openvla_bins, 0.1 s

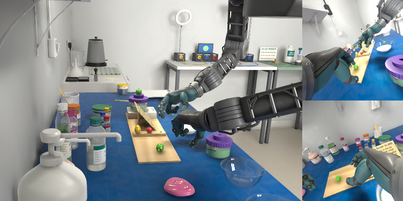R 72 52 1114, -27 79 -55, -94 -11 31, 45, tips 15 17 124, 23 77 125, 6 77 125, -10 40 66. L 107 115 950, -18 75 64, 64 58 -51, 38, tips 15 -20 124, 24 -73 125, 6 -73 125, -10 -40 66. Base. Camera 433, 3 -97 -25

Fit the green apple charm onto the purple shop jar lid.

123 138 121 128 128 128 121 128 128 128 128 128 128 128 128 128 128 128 128 133 130 124 133 123 135 102 128 128 128 128 128 128 128 128 128 128 128 128 128 128 128
